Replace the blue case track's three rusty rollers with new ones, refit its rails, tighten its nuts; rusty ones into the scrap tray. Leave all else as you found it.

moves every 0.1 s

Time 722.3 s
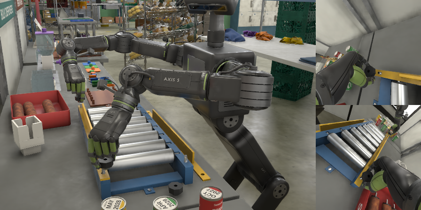C519 R422604579501600500546500411020t515522624i515568626m507545563r490543556l478542551e463558649 L467605443500600500560500580021t515479624i516430625m506456563r490458556l478459551e557556440

hold
hold
hold
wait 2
R501499502
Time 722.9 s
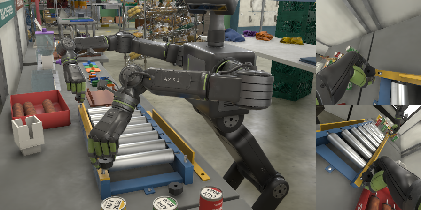C519 R422605579500600500547500412020t515522624i515568626m507545563r490543556l478542551e463559649 L467605443500600500560500580021t515479624i516430625m506456563r490458556l478459551e557556440

hold
hold
hold
R501501501 L498500506
R502503501 L496502510
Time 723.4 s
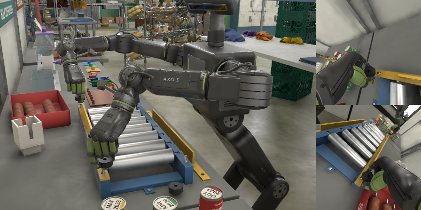C519 R422605580500600500547500412020t515522624i515568626m507545563r490543556l478542551e463559649 L467605443500600500560500580021t515479624i516430625m506456563r490458556l478459551e556556440

R502503501 L495503512
R501502501 L496502511
L498501507
L500500503
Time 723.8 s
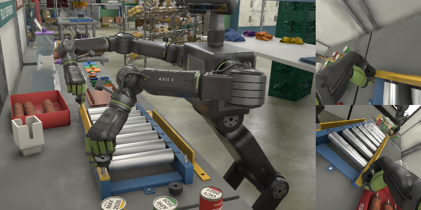C519 R422606580500600500547500412020t515522624i515568626m507545563r490543556l478542551e463559649 L465606447500600500560500580021t515479624i516430625m506456563r490458556l478459551e553555441

R502499501 Lt502483496m500499500r499499499l500499499
hold
hold
R501501501 L501500501
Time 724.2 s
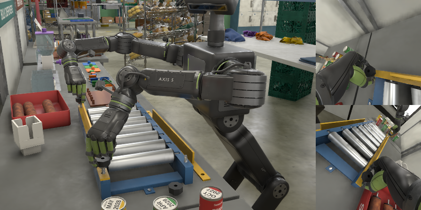C519 R422606580500600500547500412020t515522624i515568626m507545563r490543556l478542551e463559649 L465606447500600500561500580021t516479624i516430625m506455563r489457556l478458550e553555441

R501503501 L501502501
R501504501 L501504500
R501503500 L501504500
R501503501 L501503501
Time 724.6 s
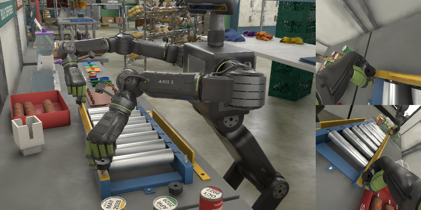C519 R422608580500600500547500412020t515522624i515568626m507545563r490543556l478542551e463560649 L465609447500600500560500580021t516479624i516430625m506455563r489457556l478458550e553556440

R501503501500504500500 L501503501500504500500
R501502501500522501500e508494518 L501502501500522500500
R501501501501541501500 L501500501500541500500
R501500501500547501500 L501498501500547501500e525508496
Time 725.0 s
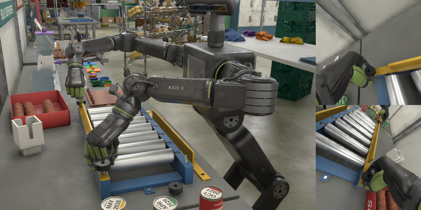C519 R422609580500600501509501400020t514522624i515569626m507545563r490543556l478542551e466558657 L465610447501600500587499550021t517478624i515430625m506455563r489457556l478458550e559559439

R500500501500545500500 L501498501500544501500
R500500501499534500500 L500498501500533501500t499484497i502517496
R501499501499516500500 L500498501500516501500
hold
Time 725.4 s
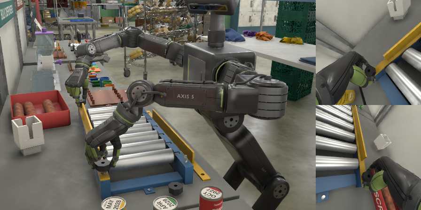C519 R422609580500600499471500404020t514522624i515569626m507545562r490543556l478542551e471554664 L465609447500600500599500514021t518479624i515430625m506455563r489457556l478458550e565561438

R501500501500501500500
hold
Lt498486497i502513497
Lt497489498i501511498
hold
Lt498487498i502513497
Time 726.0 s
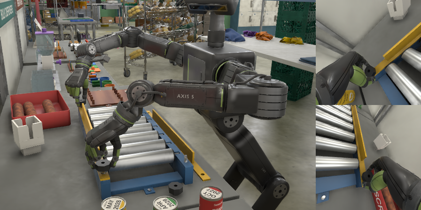C519 R422609580500600499470499405020t514522624i515569626m507545562r490543556l478542551e472554664 L465609447500600500599500514022t517479624i515430626m506455563r489457556l478458550e565561438

L502499501500501499500t498489498i502512497
Rt504518496 Lt498490498i502510497
L501499501500500500500t497490498i501511497
Li502512497
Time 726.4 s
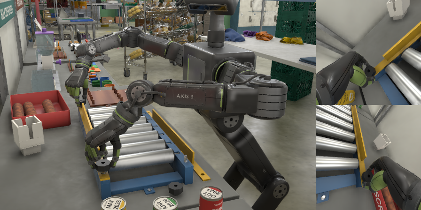C519 R422609580500600499470500405020t515522624i515569626m507545562r490543556l478542551e472554664 L465610448500600500599500514022t516479624i515430625m506455563r489457556l478458550e565561438

Rt502513497i502487496 Lt498491498i501510498
R501499501t501504499i501495499 L501498501t500497500i501503500
Rt500499500i500501500 Lt501501500i500499500
R501499501t500497500i500503500 Lt501503500i500497500
Rt500495500i500505500 Lt500505500i500495500
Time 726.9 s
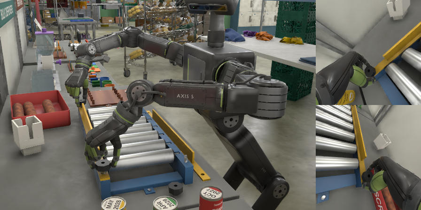C519 R422609580500600500470500405024t514520624i515571626m507545562r490543556l478542551e472554664 L465609448500600500599500514025t517481624i515427625m506455563r489457556l478458550e565561438

Rt500492500i500510500m500499505r500500503l500498504 L501499501t499506500i500493500m500501505r500502504l501502504
Rt500495500i500508500m500498507r500499504l500499503 Lt499503500i500495500m500500506r500501504l500501503
Rt501498500i500504500m500498508r500498507l501498506 Lm500500506r500502507l501502506
Rm500500506r500499504l500500503 Lm500500506r500500504l500501502
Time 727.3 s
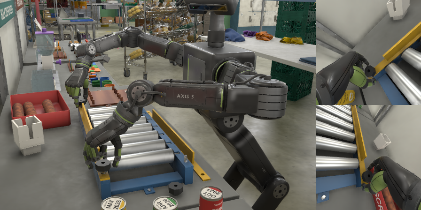C519 R422609580500600500470500405032t514514624i515579626m507543569r490542560l478540554e472554664 L465609448500600500599500514032t516485624i515422625m506455569r490459560l478460554e565561438

Rm500500505r500501503l500500503 Lm500501505r500500504l501502503
R501499501r500500502l500500502 Lt499500500m500501504r500500502l501501503
R502499505r500500502 L506499502r500500502
R504499513 L514500504r500500502
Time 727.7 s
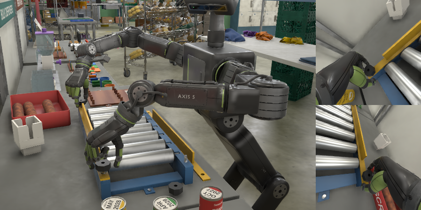C519 R422609581500600500470500405032t515515624i515579626m507543574r490541564l478540558e472554665 L466610448500600500599500513031t515485624i515421625m506456574r490459564l479462558e566561438

R500499519r500499501l501500501 L518500511l500499501
R491499523r500499501e504503507 L517500521r500501501
R489499525i500493499e504502506 L517500524i501509500
R497499525i500489499r500500501l500499501 L520500516i501515500
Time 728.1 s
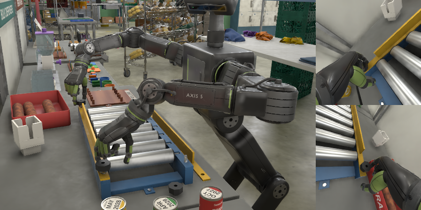C519 R419609589500600499470499405035t515515624i514585625m507543574r490540565l479540559e474555669 L473610455500600500599500513034t515485624i515416625m506456574r490460566l478461559e571563438

R510499518i501488499r500500501 L520499501i500514500
R522499506i501489500 L515498485i500506500
R527500494i502492500 L506500475i500499500
R528502481i502498501 L497501468i499495500
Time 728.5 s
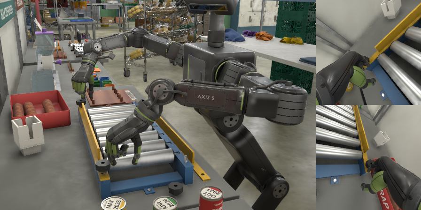C519 R425608593499600498469498405027t515515624i515570624m507543574r490540566l478539560e479556674 L477609451500600500599500513027t515485624i517430625m506456574r490460566l478461559e577565438

R518503474i502504501 L488502470i498490500
R504504474i501507501 L479503480i497485501
R489503483i500507501e489493484 L478503499i498484501
R479501496i499505500 L483501518i499488501
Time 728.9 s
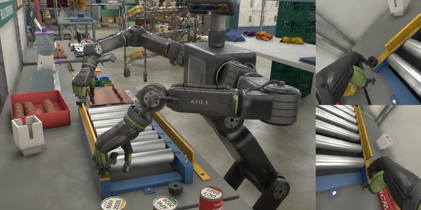C519 R428609583500600500470500405030t515515624i516575625m507543574r490540566l478539560e475554669 L472610443500600501599500514032t515485624i514420625m506456574r490460566l478461559e572564438

R477499510i499503500 L495498529i500499500e491492501
R479499521 L506497534i501503500e500497500
R486499526i498495500 L514497530i503509500e506501500
R498499525i499490500 L520498517i503515501
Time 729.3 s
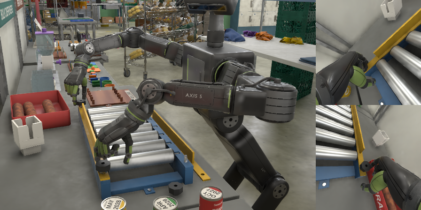C519 R419609590500600499470499405034t515515624i514584625m507543574r490540566l478539560e474555669 L472610455500600500599500513034t515485624i515415625m506456574r490460566l478461559e571563438

R511499517i500490500 L520499500i502514500
R522498506i501491500 L515499484i500505500
R527500493i502493500 L506500474i499499500
R529502481 L497501468
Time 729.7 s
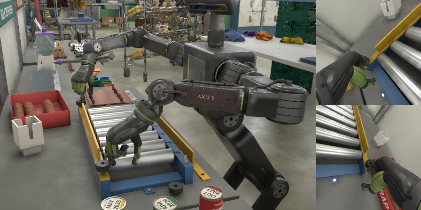C519 R425608593499600498469498405027t515515624i514570625m507543574r490540566l478539560e479556674 L477609451500600500599500513027t515485624i517429625m506456574r490460566l478461559e577565438

R519503474i501505500 L488503470i497491500
R505504474i501508501 L479504480i497485501
R490503483i500508501 L478504498i498484501
R479501496e491497487 L483501518i499488500
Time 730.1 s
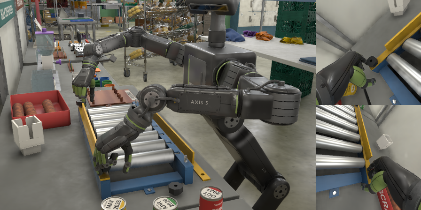C519 R427610582500600500470500405031t515515624i516577626m507543574r490540566l478539560e475555669 L471611443500600501599500514033t515485624i514418625m507456574r490460566l478461559e572564438

R477500510 L495497529i501498500
R479498521 L506496534i502503500
R487499526i499495499 L514497529i503509501
R498499526i499490499 L520497518i503515501
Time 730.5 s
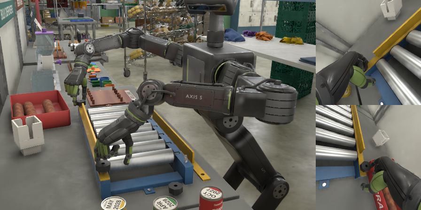C519 R419610589500600499470499405034t515515624i514585625m507543574r490540566l478539560e474556669 L473611455500600500599500513035t515485624i515414626m507456574r490460566l478461559e571563438

R511499518i500489499 L520498501i501514500
R522499506i501491500 L515499484i500507500
R527500493i502493500 L506500474i499500500
R528502481e500493498 L497501467i498496500
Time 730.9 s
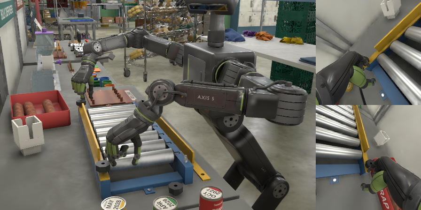C519 R425609593499600499469498405027t515515624i514570624m507543574r490540566l478539560e479557674 L477610451500600500599500513027t515485624i517430625m507456574r490460566l478461559e577566438

R519503474i501505501 L488503469i497490500
R505504474i501509501 L479504480i497485501e483492499
R490504483i500509501 L478503499i498484501e480489500
R480501497 L483500518i499488500
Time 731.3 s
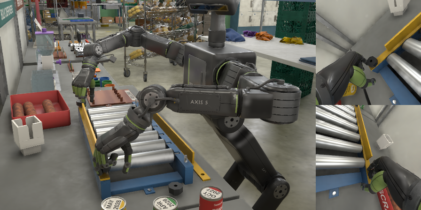C519 R427610582500600500470500405031t515515624i516578625m507543574r490540566l478539560e475554669 L471611443500600501599500514033t515485624i514418626m507456574r490460566l478461559e572563438

R478499510 L495498529i500498500
R479498520i499500500 L507496534i502503500
R486498525i498494500 L515497529i503509500
R497499526i499490500 L520497518i503515500
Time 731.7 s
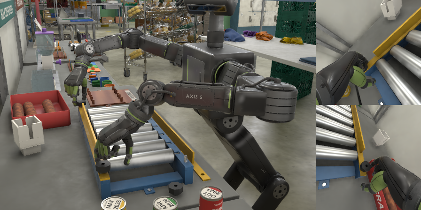C519 R419610589500600499470500405034t515515624i514585625m507543574r490540566l478539560e474556669 L473611455500600500599500513035t515485624i515415625m507456574r490460566l478461559e571563438

R511499518i500489500 L520498501i501514500
R522499506i501491500 L514499484i500506500
R527499493i502493500e506495506 L505500474i500500501
R529501481 L497500467i498496500
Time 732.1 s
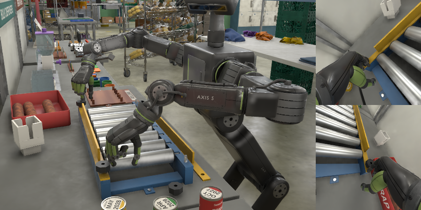C519 R427609592500600499469498405026t515515624i515568625m507543574r490540566l478539560e479556674 L477610450500600500599500513026t515485624i517432625m507456574r490460566l478461559e577565438

R520502474i501505500 L488502468i497490501
R505503473i501509501 L480504479i497484501
R490503482i500509501 L478504499i498483501
R480501496 L483501518i499488500
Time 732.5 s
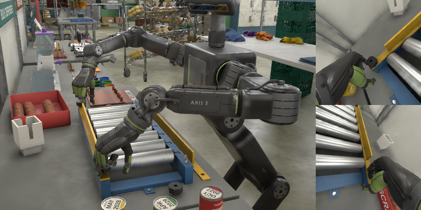C519 R427610582500600500470500405031t515515624i516578626m507543574r490540566l478539560e475555669 L471612443500600501599500514033t515485624i514418626m507456574r490460566l478461559e572563438

R481500501 L488497522i501500500
R488498494 L487496513i501505500
R495498490i499497499 L488498503i502507500
L493500499
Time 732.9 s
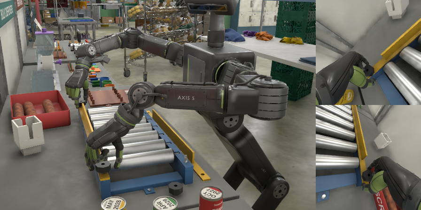C519 R422610580500600500470500405031t515515624i515578625m507543574r490540566l478539560e471555664 L465611448500600500599500513032t515485624i515421625m507456574r490460566l478461559e565562438

R501499498
hold
hold
hold
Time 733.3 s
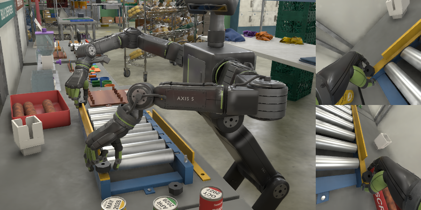C519 R422610579500600500470500405031t515515624i515578625m507543574r490540566l478539560e471555664 L465611448500600500599500514031t515485624i515421625m507456574r490460566l478461559e565562438

R509499504e504496505 L507498494
R514499506 L512498491
R499499509 L508498506
R480499508 L499499524
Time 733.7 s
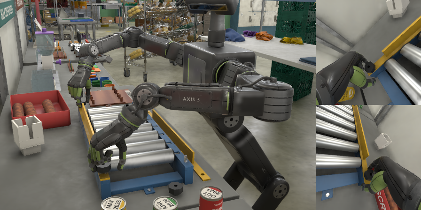C519 R424610581500600499470499405031t515515624i515578625m507543574r490540566l478539560e473554666 L468611446500600500599500514033t515485624i515419625m507456574r490460566l478461559e568562438

R477500498 L487499521i500503500
R489501487 L481499506i500505500e480492502
R510499484 L488499486i500502500e490496501
R527498489 L502498473e503499500
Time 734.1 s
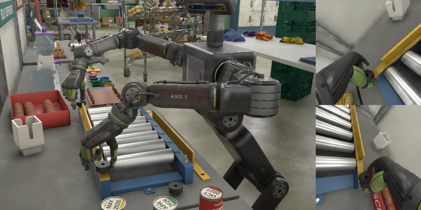C519 R421611578500600500470500405034t513512624i515578625m507543574r490540566l478539560e470555662 L462611448501600500599499513034t518489625i515422625m507456574r490460566l478461559e562560438

R527497502t501502500 L516498479t498498500i500499500e513503499
R514498514t502504500 L522499495t496495500
R491499518 L513500517t499498500
R475500513t500501500e495503494 L499499529
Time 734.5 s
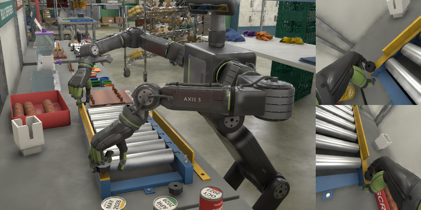C519 R423610582500600499470499405031t515515624i515579625m507543574r490540566l478539560e473555666 L468611448500600500599500514033t515485625i513416625m507456574r490460566l478461559e568562438

R476501499e490500485 L485499523i501504500
R489501487e490497483 L481499507i502506500
R511499483 L490499485i501502500
R527498489 L503499473
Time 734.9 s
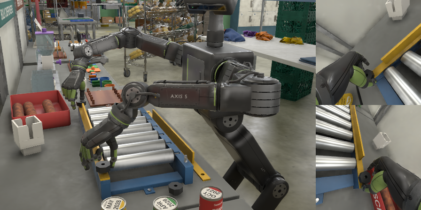C519 R421611578500600500470500405034t511512624i515578625m507543574r490540566l478539560e470554661 L462611448501600500599499513034t518488625i515422625m507456574r490460566l478461559e562560438

R528497502 L516499479
R515497514t504504500 L521499495
R491499518t501501500 L513499516
R474500513 L499499529
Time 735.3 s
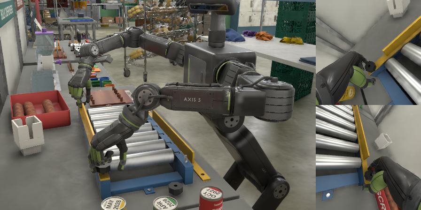C519 R423610582500600500470499405031t515515624i515579625m507543574r490540566l478539560e473555667 L468611447500600500599500514034t515485625i514416626m507456574r490460566l478461559e568562438

R476501499 L486499524i501504500
R489500486e490495482 L481499507i501506500
R511499483 L489499485i500501500
R527498488 L503499472
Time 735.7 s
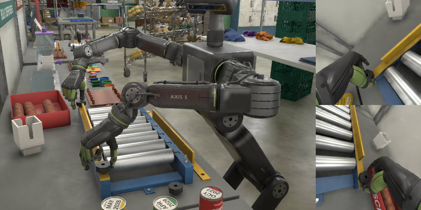C519 R421611578501600500470500405034t513512624i515578625m507543574r490540566l478539560e470554661 L462611448501600500599499513034t518488625i515422626m507456574r490460566l478461559e562560438

R528498502 L516498479
R515497514t503504500 L521499495
R491499519t501502500 L512499516
R476500514 L499499529
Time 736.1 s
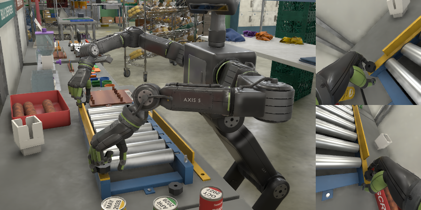C519 R423610582500600500470499405031t515515624i515579625m507543574r490540566l478539560e473554666 L468611447500600500599500514033t515485625i514417626m507456574r490460566l478461559e568563438

R485499501 L486500524e482490502
R502498492e497494492 L481499507i501506500e478490502
R509497492 L490497485i500502500
R506497496 L503498473i500500499
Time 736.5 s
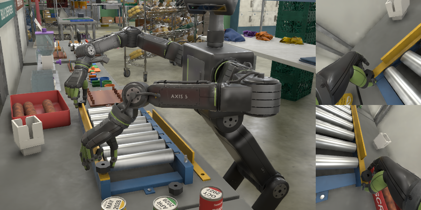C519 R422610580500600499470500405030t515516624i515578625m507543574r490540566l478539560e471553664 L462611448501600500599499513033t518487625i515422626m507456574r490460566l478461559e562560439

L515499479i500499500
L520500495
L512499516
L500498529
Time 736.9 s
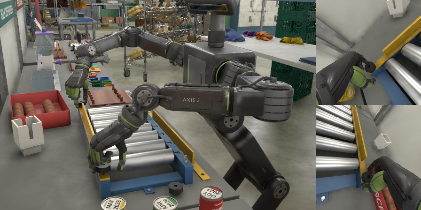C519 R422610579500600500470500405030t515516624i515578625m507543574r490540566l478539560e471553664 L468611448500600500599500514033t515485625i514418626m507456574r490460566l478461559e568562438

L487499523
L482499506i501504500
L489499485
L501499474
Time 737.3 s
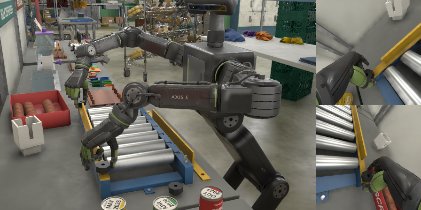C519 R422610580500600499470500405030t515516624i515578625m507543574r490540566l478539560e471553664 L462611448501600500599499513034t518488625i515422626m507456574r490460566l478461559e562561438

L508498486
L509497505
L506497511
hold
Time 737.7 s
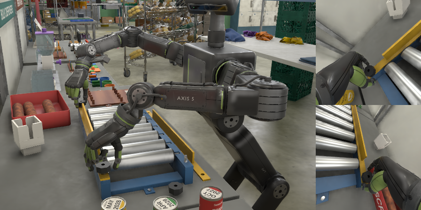C519 R422610579500600500470500405030t515516624i515578625m507543574r490540566l478539560e471553664 L465611448500600500599500514031t515485625i515422626m507456574r490460566l478461559e565562438

L501498502
R501499501
hold
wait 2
R502498501
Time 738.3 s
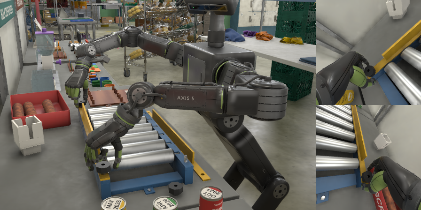C519 R422610579500600500470500405030t515516624i515578625m507543574r490540566l478539560e471553664 L465611448500600500599500514031t515485625i515422626m507456574r490460566l478461559e565562438

hold
L501499501
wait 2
Rt500505500i500496500 Lt500495500i500505500
hold
Ri500496500 Li500505500
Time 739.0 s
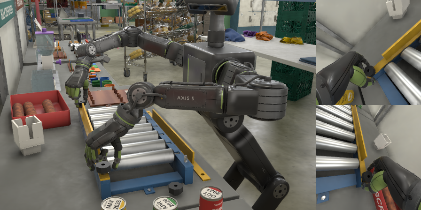C519 R422610579500600500470500405027t515518624i515576625m507543574r490540566l478539560e472553664 L465611448500600500599500513027t515483625i515424626m507456574r490460566l478461559e565562438

Rt500504500i500496500 Lt500495500i500506500
hold
Rt500499500i500497500 Lt500495500i500501500
Ri500497501 Lt500499500i500503500
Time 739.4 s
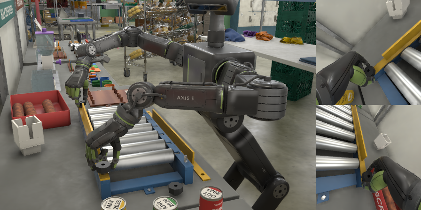C519 R422610580500600500470500405023t515520624i515571625m507543574r490540566l478539560e472553664 L465611448500600500599500514021t515478625i515428626m507456574r490460566l478461559e565562438

R501499500i500497501 Lt501487497i502515496m500500499r500500499l501500499
Ri500496500 Lt502475492i503527491m500500497r500500497l501500497
Ri500494500 Lt503466488i505535486
Rt500506499i500493498 Lt503467488m500500497r500500497
